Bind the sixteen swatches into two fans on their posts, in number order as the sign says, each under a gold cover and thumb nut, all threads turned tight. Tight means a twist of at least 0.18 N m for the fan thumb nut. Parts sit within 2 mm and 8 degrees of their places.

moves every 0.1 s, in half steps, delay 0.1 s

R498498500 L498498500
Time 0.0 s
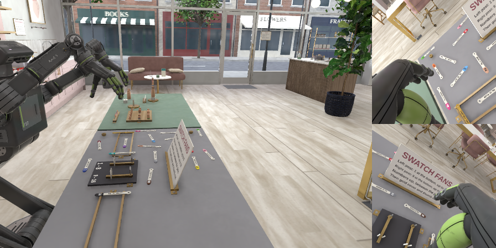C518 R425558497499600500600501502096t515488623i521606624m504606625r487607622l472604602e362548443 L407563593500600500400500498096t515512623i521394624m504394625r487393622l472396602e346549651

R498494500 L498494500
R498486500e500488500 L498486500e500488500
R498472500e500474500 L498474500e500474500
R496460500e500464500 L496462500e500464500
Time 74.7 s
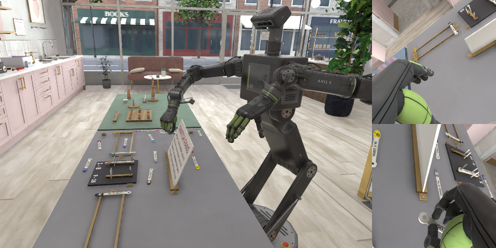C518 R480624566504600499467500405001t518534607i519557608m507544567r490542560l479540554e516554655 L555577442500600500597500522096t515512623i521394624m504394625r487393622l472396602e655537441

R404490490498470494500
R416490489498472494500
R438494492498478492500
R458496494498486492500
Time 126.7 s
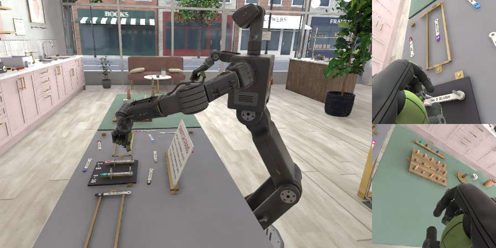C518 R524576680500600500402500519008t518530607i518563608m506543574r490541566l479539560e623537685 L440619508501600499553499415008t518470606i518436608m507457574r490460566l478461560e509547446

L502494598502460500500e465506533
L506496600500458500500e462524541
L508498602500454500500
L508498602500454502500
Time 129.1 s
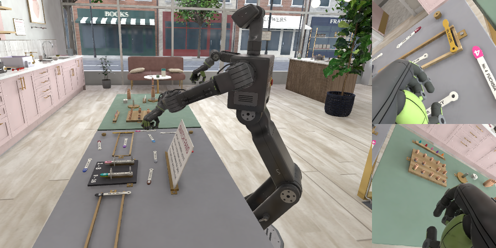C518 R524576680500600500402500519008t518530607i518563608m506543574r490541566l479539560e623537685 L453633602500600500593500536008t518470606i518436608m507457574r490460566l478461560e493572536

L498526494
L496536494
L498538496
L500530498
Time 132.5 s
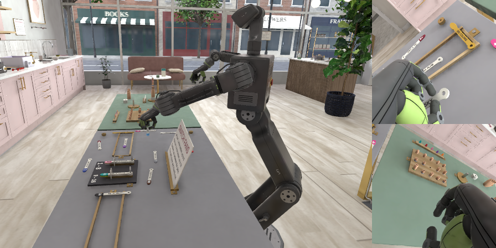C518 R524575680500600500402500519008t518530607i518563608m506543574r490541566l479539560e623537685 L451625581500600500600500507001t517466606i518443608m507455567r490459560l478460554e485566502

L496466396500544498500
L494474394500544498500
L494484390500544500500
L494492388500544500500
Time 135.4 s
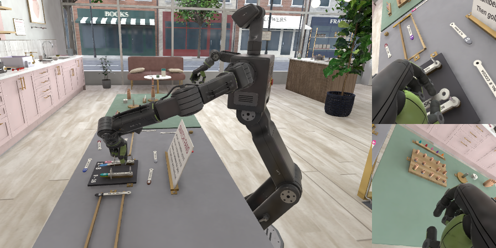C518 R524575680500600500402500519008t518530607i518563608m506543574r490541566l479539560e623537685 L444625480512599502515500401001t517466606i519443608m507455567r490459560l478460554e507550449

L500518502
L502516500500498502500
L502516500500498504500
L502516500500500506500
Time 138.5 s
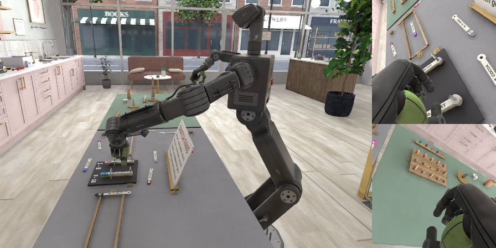C518 R524575680500600500402500519008t518530607i518563608m506543574r490541566l479539560e623537685 L444624480500600500517500401009t517470606i518436608m506456574r490460566l478461560e512547444

L502486500
hold
hold
hold
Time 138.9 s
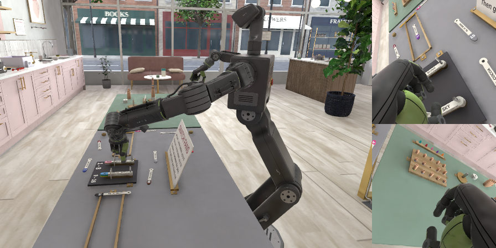C518 R524575680500600500402500519008t518530607i518563608m506543574r490541566l479539560e623537685 L443621480500600500517500401009t517470606i518436608m506456574r490460566l478461560e513547443

B500499495
B502496482
B504492464
B505489450
B505487441
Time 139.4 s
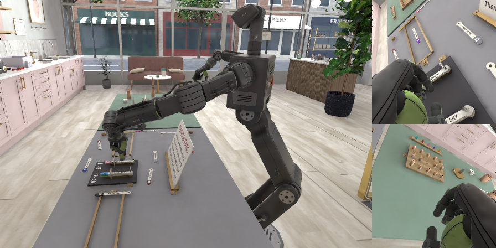C518 R533575686500600500403500526008t518530607i518563608m506543574r490541566l479539560e635537684 L438622493500600500509500400009t517470606i518436608m506456574r490460566l478461560e503547454

L502496504500500500500 B505487439
B505488445
B504491457
B502495475
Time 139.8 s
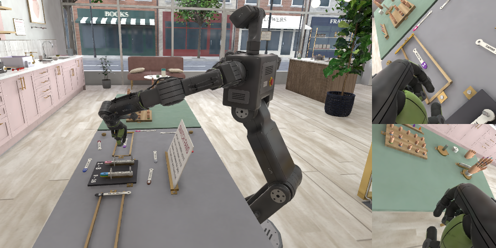C518 R557576701500600500409500542008t518530607i518563608m506543574r490541566l479539560e656537681 L431621526500600500492500400009t517470606i518436608m506456574r490460566l478461560e488547475

hold
hold
hold
hold
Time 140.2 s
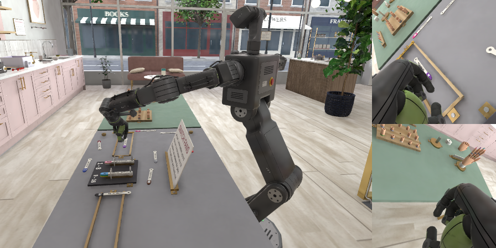C518 R561575702499600500410500544008t518530607i518563608m506543574r490541566l479539560e657537680 L430621531500600500490500401009t517470606i518436608m506456574r490460566l478461560e487547477

hold
hold
hold
hold
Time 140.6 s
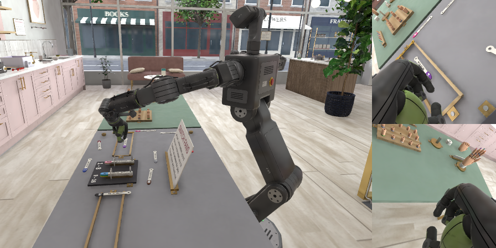C518 R560576702500600500410500544008t518530607i518563608m506543574r490541566l479539560e657537680 L430622531500600500490500401009t517470606i518436608m506456574r490460566l478461560e486547477

hold
L502498498
L500498498500496500500
L494500498500490500500
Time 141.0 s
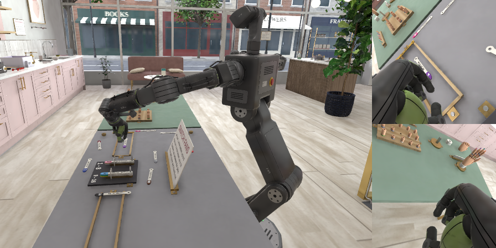C518 R561575702500600500410500544008t518530607i518563608m506543574r490541566l479539560e657537680 L430622531500600500490500401009t517470606i518436608m506456574r490460566l478461560e486547477

L486502495500482500500
L478504491500468500500
L470506487500456500500
L463508485500446502500
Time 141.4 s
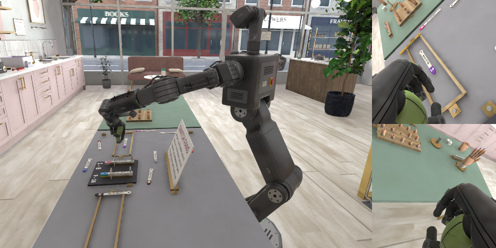C518 R560575702500600500410500544008t518530607i518563608m506543574r490541566l479539560e657537680 L426623529501600500508500400009t517470606i518436608m506456574r490460566l478461560e487547476

L459510482500442502500
L459510482500440502500
L459510484500440500500
L459510484500438500500
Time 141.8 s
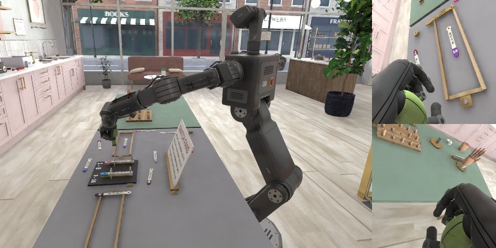C518 R561575702500600500410500544008t518530607i518563608m506543574r490541566l479539560e657537680 L417625526500600500549500413009t517470606i518436608m506456574r490460566l478461560e488546475

L457510484500438502500
L457508484500440502500
L459508484500438500500
L459510482500438500500e481498523
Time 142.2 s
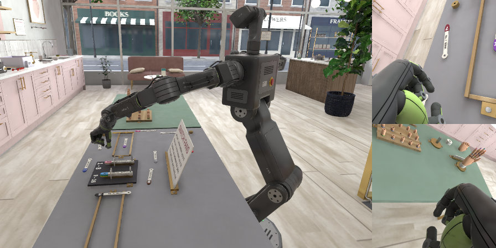C518 R561575702500600500410500544008t518530607i518563608m506543574r490541566l479539560e657537680 L407628522501600500582499443009t517470606i518436608m506456574r490460566l478461560e486547477

L457510482500438502500
L455508482500438502500
L461510483500442500500
L465508485500446500500
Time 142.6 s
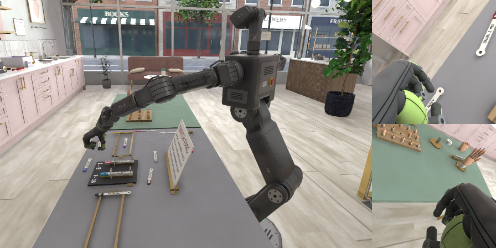C518 R560575702500600500410500544008t518530607i518563608m506543574r490541566l479539560e657537680 L397631519501600500599500485009t517470606i518436608m506456574r490460566l478461560e482548484

L472506489500458502500
L482504491500470502500
L490500494500482500500
L498498498
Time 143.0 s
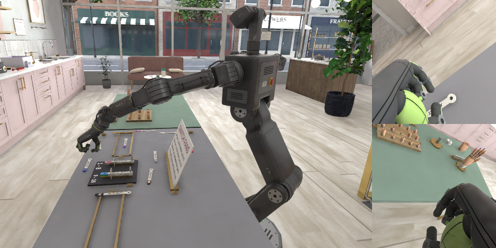C518 R560575702500600500410500544008t518530607i518563608m506543574r490541566l479539560e657537680 L392632517500600500599500512009t517470606i518436608m506456574r490460566l478461560e479551489

hold
hold
hold
L502508498
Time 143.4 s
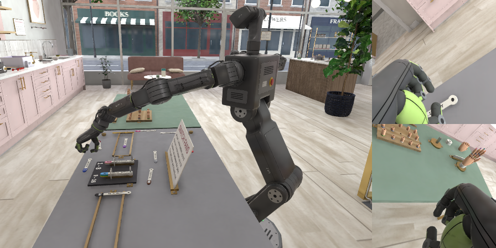C518 R561575702500600500410500544008t518530607i518563608m506543574r490541566l479539560e657537680 L392632517500600500599500514009t517470606i518436608m506456574r490460566l478461560e479551490

L502518496
L502530494
L502538494
L502538496
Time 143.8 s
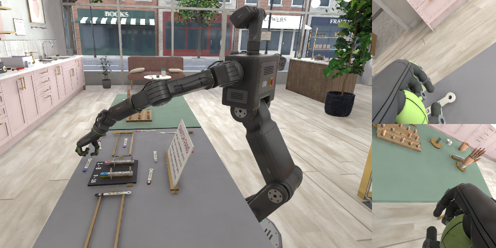C518 R561575702500600500410500544008t518530607i518563608m506543574r490541566l479539560e657537680 L392639516500600500599500514009t517470606i518436608m506456574r490460566l478461560e478554492

L502530498
L502518498
L502508498
L502502500
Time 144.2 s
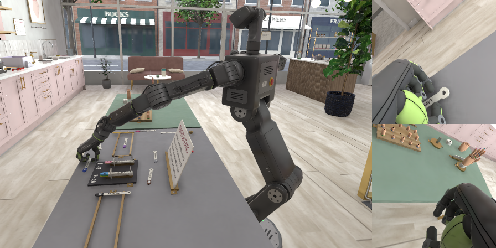C518 R561575702500600500410500544008t518530607i518563608m506543574r490541566l479539560e657537680 L392644515500600501599500514008t517470606i518436607m506456574r490460566l478461560e478557494

hold
Lt500499500
Lt500495500i500504501
hold
Li500504500
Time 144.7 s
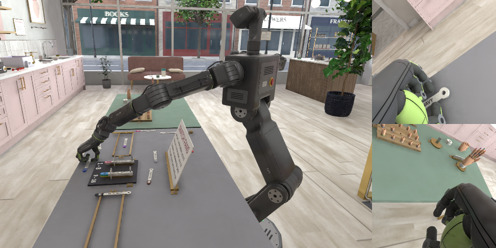C518 R561575702500600500410500544008t518530607i518563608m506543574r490541566l479539560e657537680 L392643515500600501599500514005t517467606i518438607m506456574r490460566l478461560e478557494

Lt500498500i501505500
hold
Lt500499500i500504501
Lt500501499i500501499l501500499
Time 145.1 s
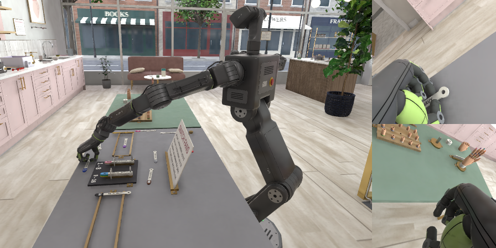C518 R561575702500600500410500544008t518530607i518563608m506543574r490541566l479539560e657537680 L391643515500600501599500514001t518465607i519442608m506456574r490460566l478461560e478557494

Lt500499498i500501498m500500497r500500497l501500497
Li500501499
Lt500497499i500503500m500500497r500500497l500500497
Lm500500497r500500497l500500498
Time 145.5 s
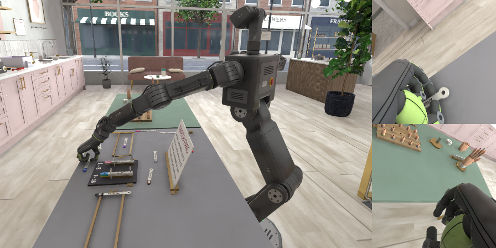C518 R561575702500600500410500544008t518530607i518563608m506543574r490541566l479539560e657537680 L392644515500600501599500514001t517466606i519442607m506456571r490460563l479461557e478557494

Lm500500497l500499498
Lm500500497r500499498
hold
L504498500
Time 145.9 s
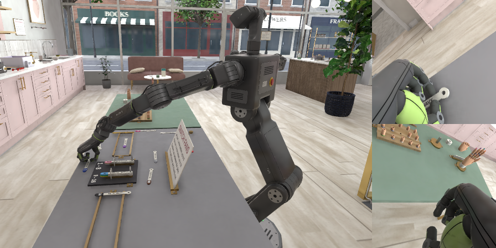C518 R561575702500600500410500544008t518530607i518563608m506543574r490541566l479539560e657537680 L392644515500600501599500514001t517466606i518443607m506456567r490460560l479460555e478557494

L504494500r500499499l500500499
L502484498
L502472498
L506462500500506500500t501497499
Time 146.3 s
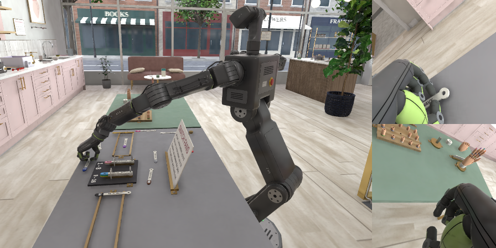C518 R560575702500600500410500544008t518530607i518563608m506543574r490541566l479539560e657537680 L392641515500600500599500514001t517466606i518443608m506456567r490459559l478460554e478555492

L512456500500514500500
L520458503500526500500
L528466505500540500500
L536474505500552500500
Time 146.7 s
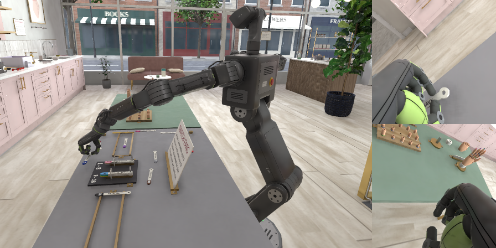C518 R561575702500600500410500544008t518530607i518563608m506543574r490541566l479539560e657537680 L395633516500600500600500495001t518466606i518443608m506456567r490459559l478460554e481550485

L540480505500558500500
L542484506500560500500
L542486506500558500500
L542486508500560500500
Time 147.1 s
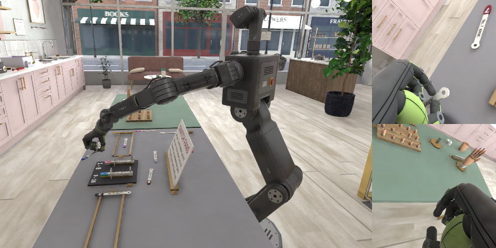C518 R561575702500600500410500544008t518530607i518563608m506543574r490541566l479539560e657537680 L404630517500600500589500454001t518466606i518443608m506456567r490459559l478460554e486547477

L542486508500562500500
L542484508500564500500
L544484508500564500500
L544484506502566498500
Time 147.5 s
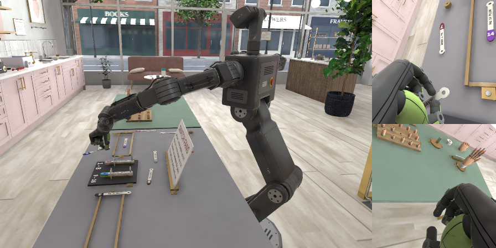C518 R560575702500600500410500544008t518530607i518563608m506543574r490541566l479539560e657537680 L412627519500600499559500420001t518466606i518443608m506456567r490459559l478460554e488547474

L542484506504564494500e492502512
L542484508504564492500
L542484508502564492500
L538486505500558492500
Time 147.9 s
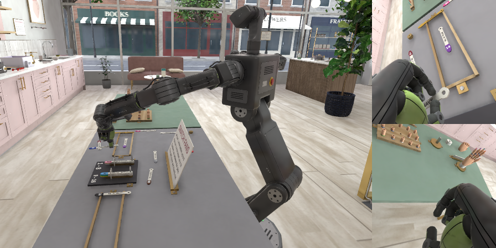C518 R560575702500600500410500544008t518530607i518563608m506543574r490541566l479539560e657537680 L421624520505600501516500401001t518466606i518443608m506456567r490459559l478460554e486548477

L534488505500550492500
L526490503498536490500
L516494503498524490500
L508496502
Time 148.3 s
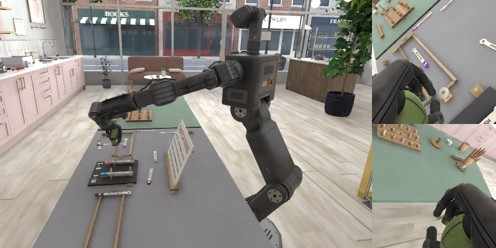C518 R561575702500600500410500544008t518530607i518563608m506543574r490541566l479539560e657537680 L426622521511599499487500401001t518466606i518443608m506456567r490459559l478460554e483551483

L504498500500504498500
hold
hold
hold
B500500508
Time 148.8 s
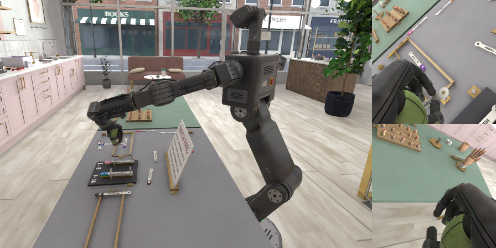C518 R561575702500600500410500544008t518530607i518563608m506543574r490541566l479539560e657537680 L427622521512599499486501401001t518466606i518443608m506456567r490459559l478460554e482551483

B500500524
B500500542
B500500555
B500500561
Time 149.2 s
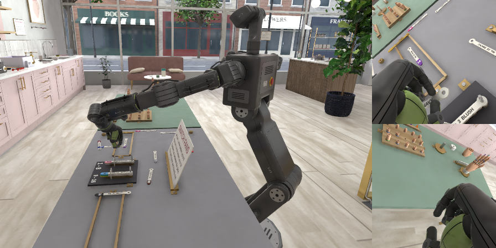C518 R549575699500600500407500537008t518530607i518563608m506543574r490541566l479539560e644537687 L431622508512599500494500400001t518466606i518443608m506456567r490459559l478460554e492551472

B501500559
B501500549
B500500533
B500500515
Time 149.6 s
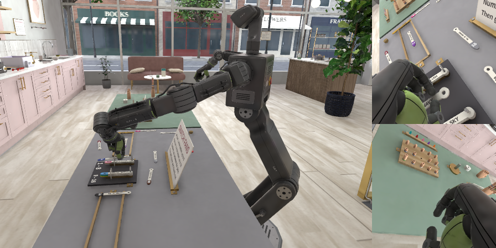C518 R527575690500600500402500521008t518530607i518563608m506543574r490541566l479539560e625537694 L442622483512599502511501401001t518466606i518443608m506456567r490459559l478460554e506551459

hold
L504496500498500500500
Lt500498499i501503498
hold
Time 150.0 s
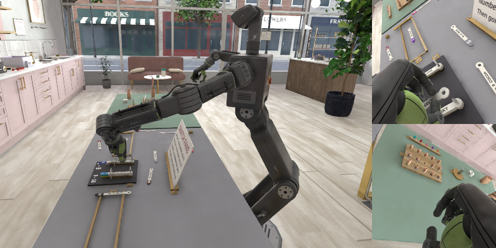C518 R526575690500600500402500520008t518530607i518563608m506543574r490541566l479539560e625537694 L443622481512599501512500401001t518466606i518443608m506456567r490459559l478460554e507551459

hold
L506496494
L508496490500498500500
hold
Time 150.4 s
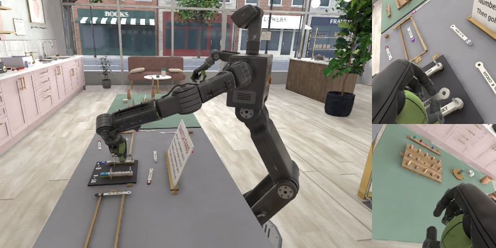C518 R526575690500600500402500520008t518530607i518563608m506543574r490541566l479539560e625537694 L443622480512599501512500401001t518466606i519443607m506456567r490459559l478460554e507551458

L504498498
hold
hold
L502502500
L502508500500498500500
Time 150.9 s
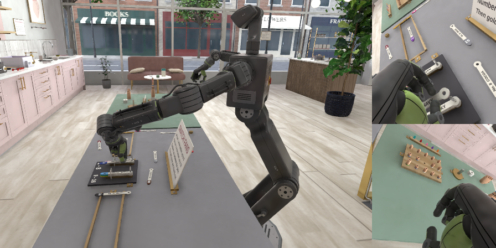C518 R526575690500600500402500520008t518530607i518563608m506543574r490541566l479539560e625537694 L444622479512599501513500401001t518466606i519443607m506456567r490459559l478460554e507551458

L502516502
L500522502500498500500
L500524502500498502500
L502522502500498502500
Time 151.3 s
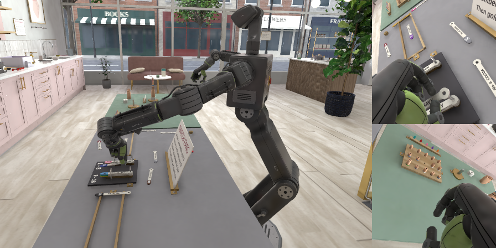C518 R526575690500600500402500520008t518530607i518563608m506543574r490541566l479539560e625537694 L444627480512599501514500401001t518466606i519443607m506456567r490459559l478460554e507553459

L502518502
L502516500500500504500
L502516500498500510500
L504516500497500514500
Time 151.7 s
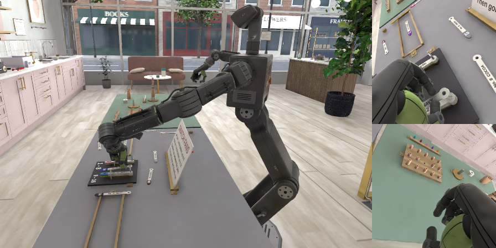C518 R526575690500600500402500520008t518530607i518563608m506543574r490541566l479539560e625537694 L444631480510599501515500401001t518466606i519443607m506456567r490459559l478460554e507554459

L504516500497500514500
L502516500500500512500
L502512500500500508500
L502508500i500502499
